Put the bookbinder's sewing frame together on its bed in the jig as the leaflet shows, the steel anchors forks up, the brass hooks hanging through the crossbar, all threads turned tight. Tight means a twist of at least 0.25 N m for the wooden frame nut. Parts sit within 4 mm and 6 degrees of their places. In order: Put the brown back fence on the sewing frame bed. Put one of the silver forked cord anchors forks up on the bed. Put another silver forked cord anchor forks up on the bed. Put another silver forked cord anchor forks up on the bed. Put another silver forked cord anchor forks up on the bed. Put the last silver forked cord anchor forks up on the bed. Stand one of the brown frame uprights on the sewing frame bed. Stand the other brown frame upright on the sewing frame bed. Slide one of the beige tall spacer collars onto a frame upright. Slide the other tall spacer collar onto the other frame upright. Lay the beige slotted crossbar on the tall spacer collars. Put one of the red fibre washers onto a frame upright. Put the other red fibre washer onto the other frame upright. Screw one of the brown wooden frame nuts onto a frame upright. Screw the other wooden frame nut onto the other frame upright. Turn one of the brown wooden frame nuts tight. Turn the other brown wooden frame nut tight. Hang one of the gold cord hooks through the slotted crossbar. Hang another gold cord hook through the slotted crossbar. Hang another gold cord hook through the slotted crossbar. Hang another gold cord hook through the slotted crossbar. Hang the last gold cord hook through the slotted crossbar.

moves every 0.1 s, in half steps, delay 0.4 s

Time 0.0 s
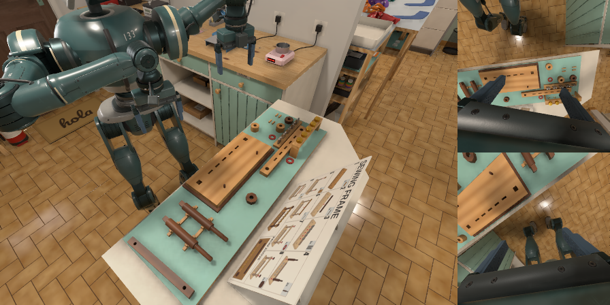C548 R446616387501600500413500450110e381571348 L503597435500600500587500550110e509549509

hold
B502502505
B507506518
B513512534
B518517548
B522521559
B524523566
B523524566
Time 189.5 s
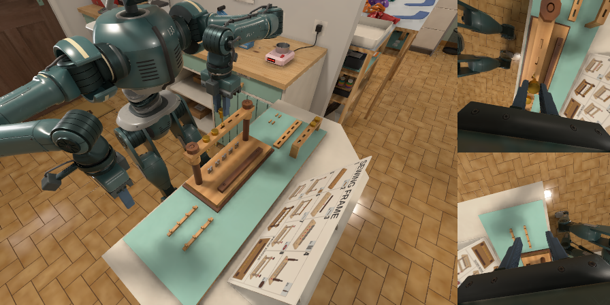C548 R433620322501600499422501563048e359578330 L491612393500600500577500436022e532567455

L500534500
L500524500
L500520500
L500516500
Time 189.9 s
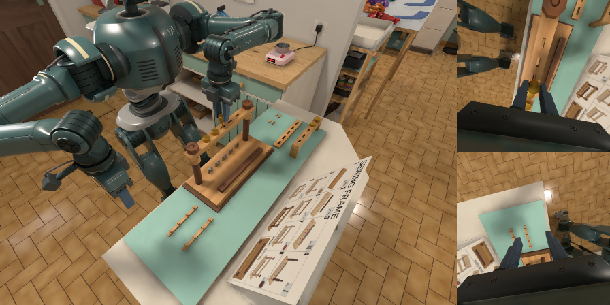C548 R433620322501600499422501563048e359578330 L491618393499600500578500437022e533570455

L500512500
hold
hold
hold
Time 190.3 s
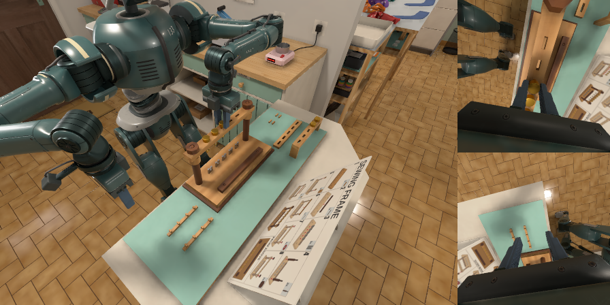C548 R433620322501600499422501563048e359578330 L491625393499600500578500437022e533574455

hold
L500502500500500500513
hold
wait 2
L500492500
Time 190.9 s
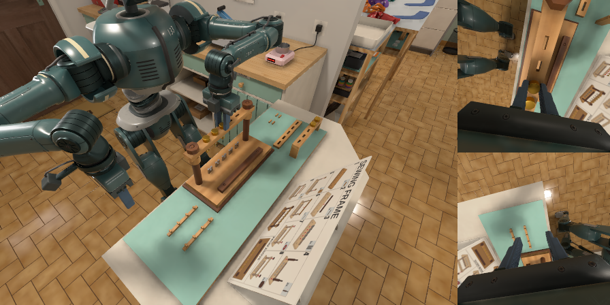C548 R433620322501600499422501563048e359578330 L491626393499600500578500437022e533575455

L500480500
L507468502500500500504
L516462507
L537470514
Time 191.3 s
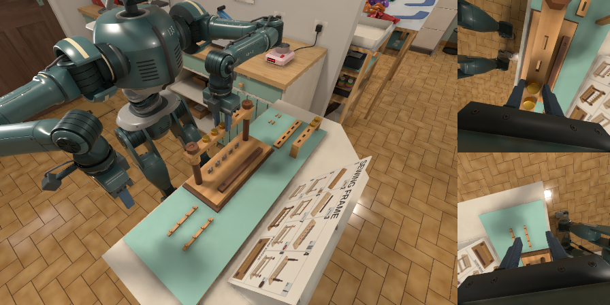C548 R433620322501600499422501563048e359578330 L491626393499600500578500437035e533575455

L563494524
L582510532e523506561
L593518538e524510571
L593522538e520514569
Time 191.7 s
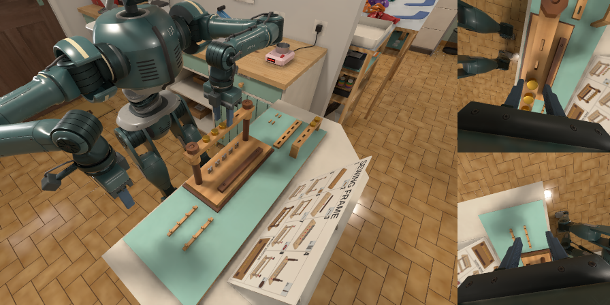C548 R433620322501600499422501563048e359578330 L492620394499600500578500437039e534572457

L593528536e515516563
L593530536
L591532537
L591532537
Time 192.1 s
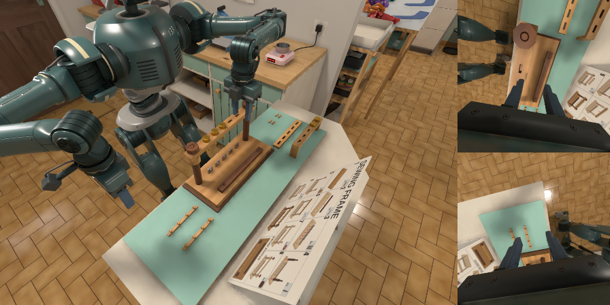C548 R433620322501600499422501563048e359578330 L509621400499600499578500437039e539573470

L592532534
L592532534
L591532537
L590532535e500504523
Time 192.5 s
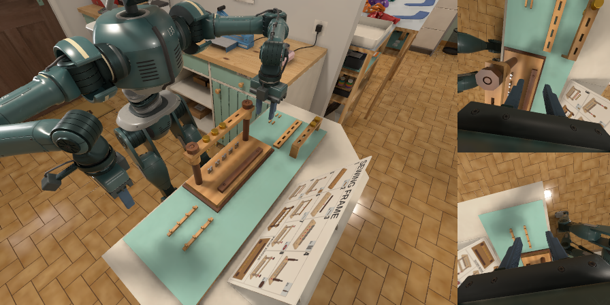C548 R433620322501600499422501563048e359578330 L530628408499600500578500437039e541577483

L592532534
L590532535
L591532537500502500500
L585532532
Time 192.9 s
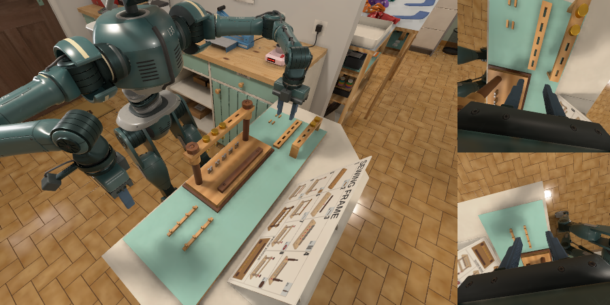C548 R433620322501600499422501563048e359578330 L551635416499600500578500437039e541581491

L574534528
L552536520
L528534509
L506526501
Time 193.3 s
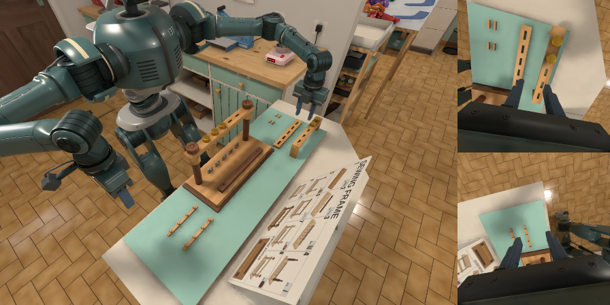C548 R433620322501600499422501563048e359578330 L572642424499600500577500437039e541583493

hold
L500502500
hold
hold
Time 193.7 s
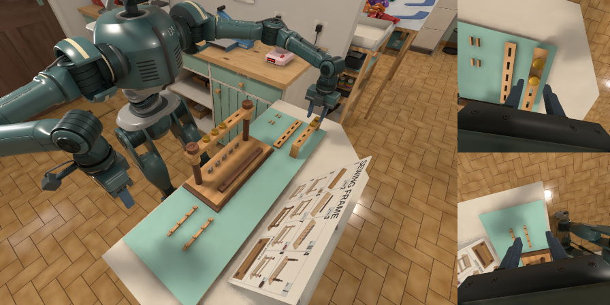C548 R433620322501600499422501563048e359578330 L584650429499600500577500436039e541587490

L499512498
L499524498500500497500
L500526500
L500522500
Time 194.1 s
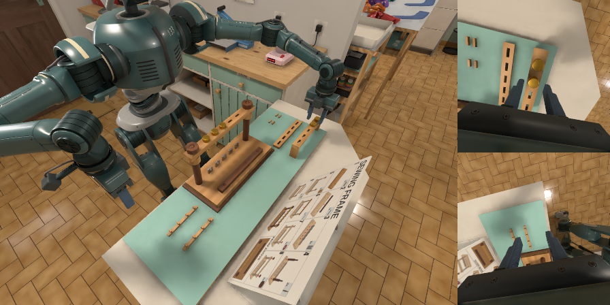C548 R433620322501600499422501563048e359578330 L584652429500600499577500436039e541588490

L500514500
hold
hold
L500498500500498500460
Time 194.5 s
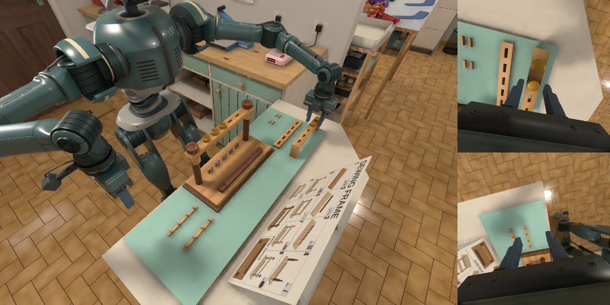C548 R433620322501600499422501563048e359578330 L583656428501600500577499436039e541589490

hold
L500500500500500500500
hold
hold
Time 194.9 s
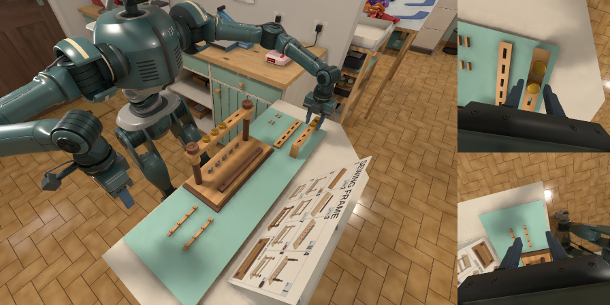C548 R433620322501600499422501563048e359578330 L583657428501600500577499437039e541590490

hold
L500498500
L500488500
L500472500e501482504
L500454500e504472502
L500442500
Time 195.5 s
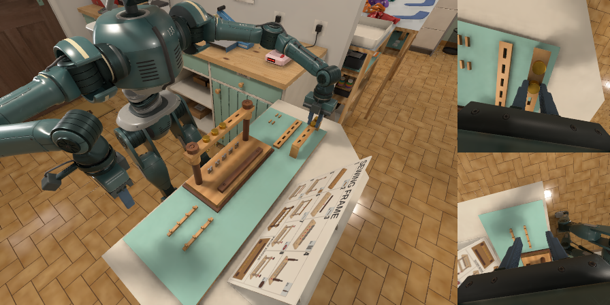C548 R433620322501600499422501563048e359578330 L583657428501600500578499437022e541590490

L497436500
L494434499
L483440495
L464446488
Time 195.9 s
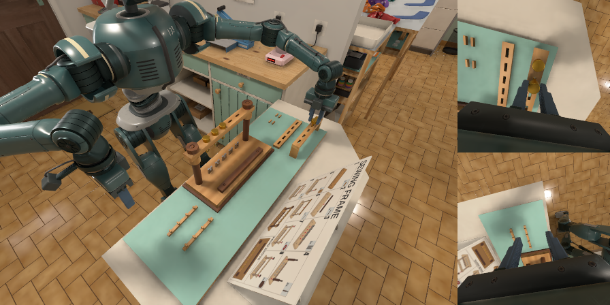C548 R433620322501600499422501563048e359578330 L584651428501600500578499437022e541587491

L440454479
L416460472
L407464470e499484506
L407464470e499478498
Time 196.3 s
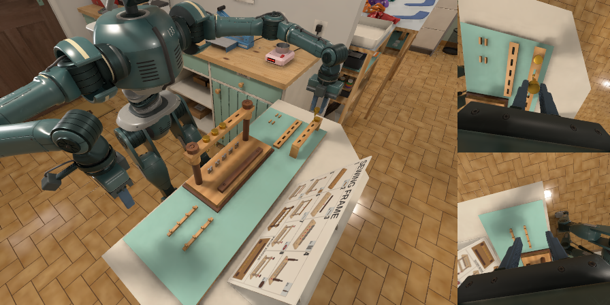C548 R433620322501600499422501563048e359578330 L582638428501600500578499437022e541581492

L405464468500500503500
L405464468
L407462467
L405466468
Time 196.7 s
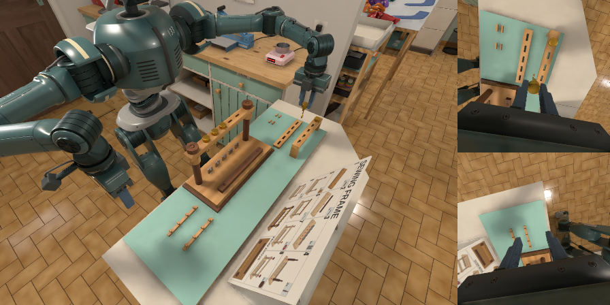C548 R433620322501600499422501563048e359578330 L565628423502600500578499437022e541578494

L407464467
L405464468
L405466468e495476455
L402468468e491472448
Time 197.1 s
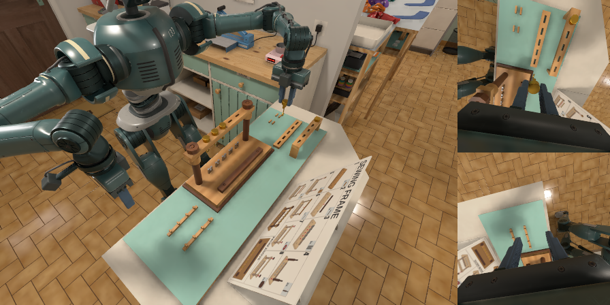C548 R433620322501600499422501563048e359579330 L544620416501600500578499437022e541574491

L404474467e488476443
L408480469e485480443
L419486473
L436496477
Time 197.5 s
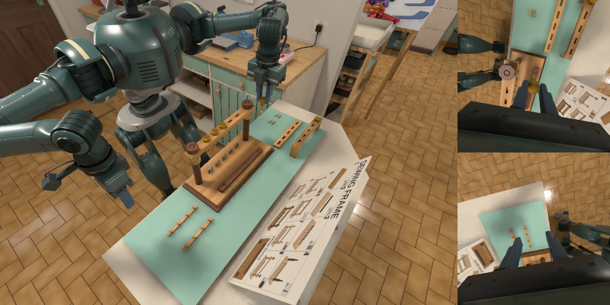C548 R433620322501600499422501563048e359578330 L523612409500600500578499437022e540570481

L463510486498502501500
L485522494
L497518500
hold
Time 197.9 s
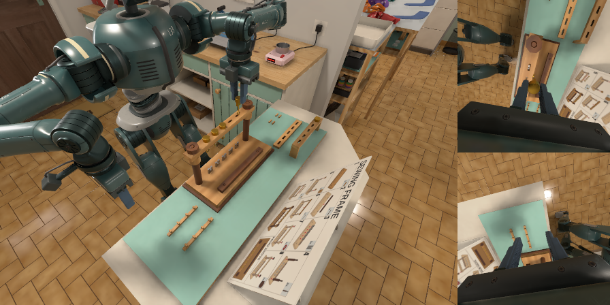C548 R433620322501600499422501563048e359578330 L502607402500600500578500437022e537565468

hold
hold
L500506500
L500512500503498500500
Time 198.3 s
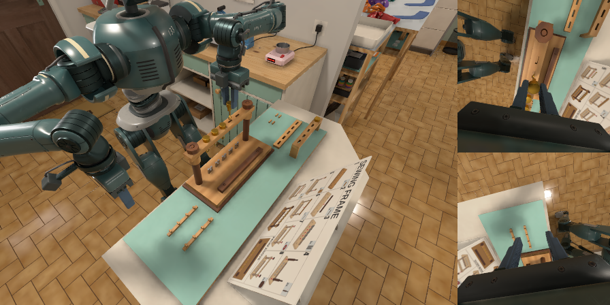C548 R433620322501600499422501563048e359578330 L497611401500600499577500436022e536566465

L500516500
L500520500
L500530500
L500540500
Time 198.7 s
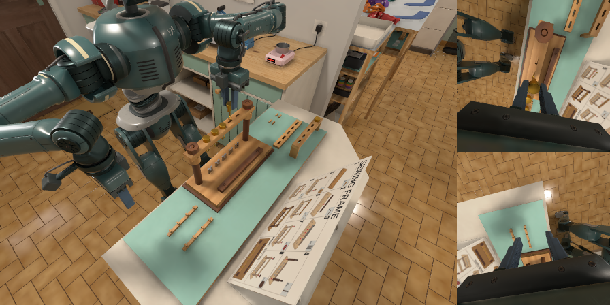C548 R433620322501600499422501563048e359578330 L497612401499600500577500436022e536566465

L500538500
L500532500
L500524500
L500520500
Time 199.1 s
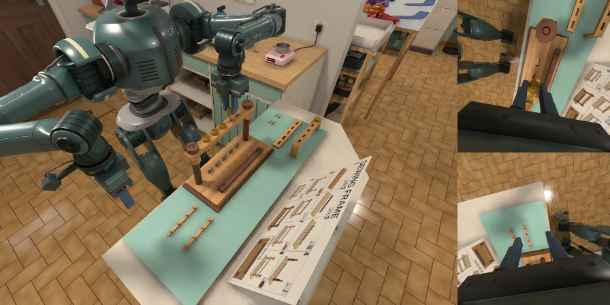C548 R433620322501600499422501563048e359578330 L497617401499600501578501437022e536569464

L500516500
L500510500e500500500
L500504500e500496500
Le500498500
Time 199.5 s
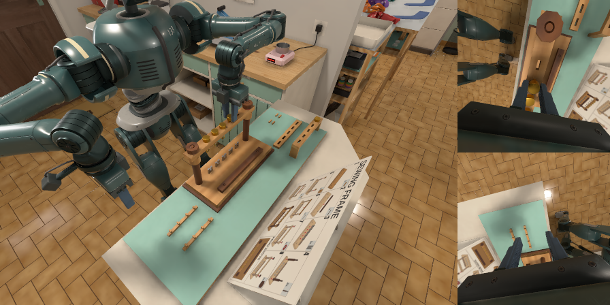C548 R433620322501600499422501563048e359578330 L497624401499600501578501437022e537573465

hold
hold
L500502500500500500513
hold
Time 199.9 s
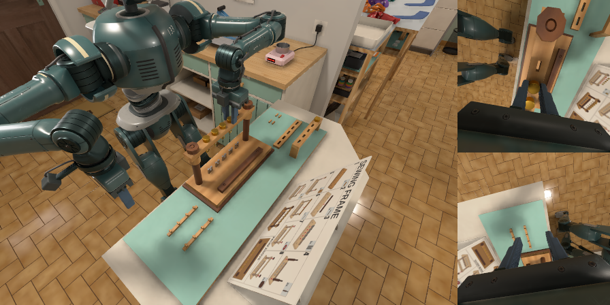C548 R433620322501600499422501563048e359578330 L497626401499600500578501437022e537574465

hold
hold
L500498500
L500486500
L503472500500500500504
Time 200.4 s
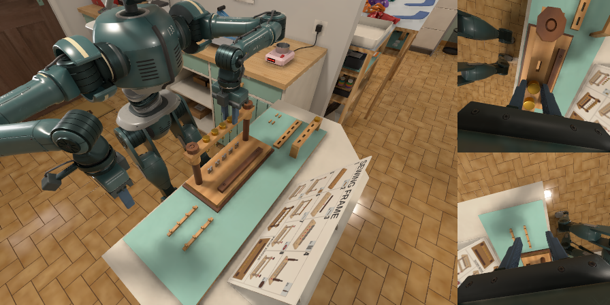C548 R433620322501600499422501563048e359578330 L497626401499600500578501437034e537574465

L512460506
L529456510
L556468522
L579486531
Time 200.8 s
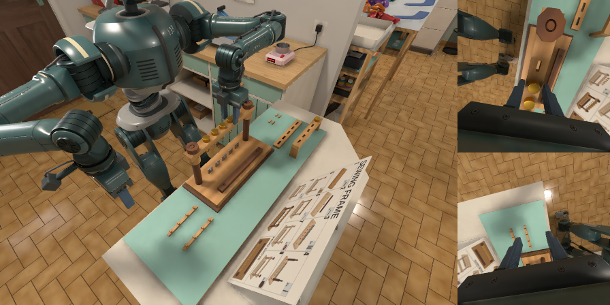C548 R433620322501600499422501563048e359578330 L497625401499600500578501437035e537573465

L591498537
L594506537e511506568
L594518537e507508563
L594528537500500500500
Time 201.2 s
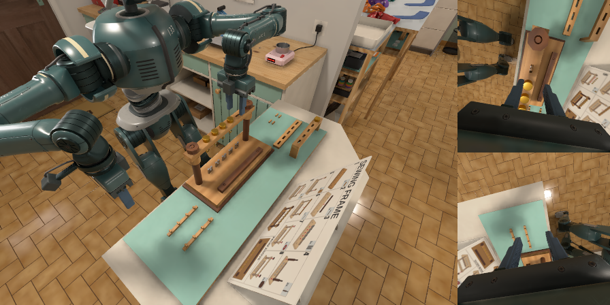C548 R433620322501600499422501563048e359578330 L504617403500600500578500437039e538570470

L593536538
L590538535
L589540534
L589540534
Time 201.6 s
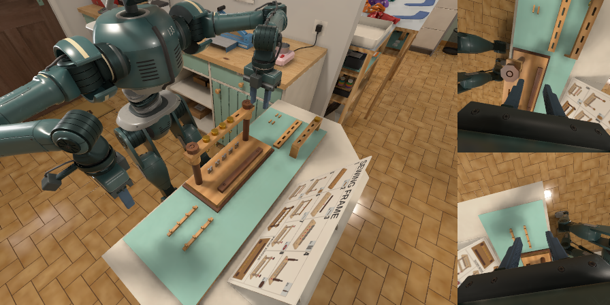C548 R433620322501600499422501563048e359578330 L525618411499600500578501437039e541572484

L587540535
L589540537e498512520
L589538534e499508511
L590540535e500510503
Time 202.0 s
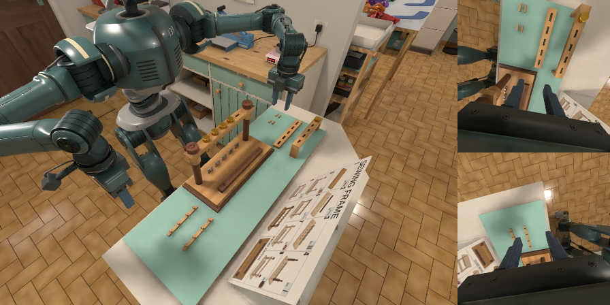C548 R433620322501600499422501563048e359578330 L546627419499600500577501437039e541577494

L589540534499500498500
L588540532
L577540528
L564540523
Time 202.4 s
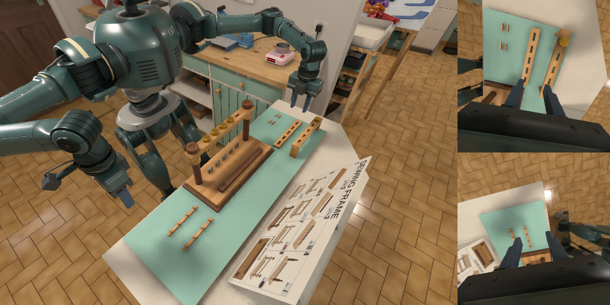C548 R433620322501600499422501563048e359578330 L566636427499600500578501437039e541580498

L538538513
L515532503
L503518497
hold
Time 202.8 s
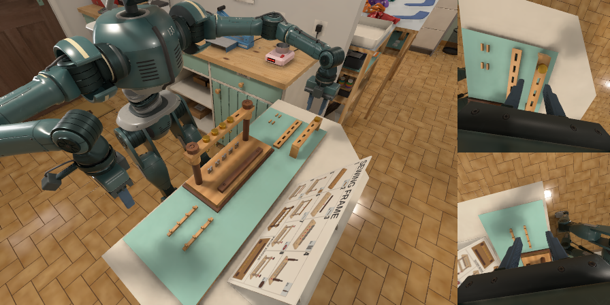C548 R433620322501600499422501563048e359578330 L585645434499600500577500437039e541584496

hold
L498500501
hold
L500502500
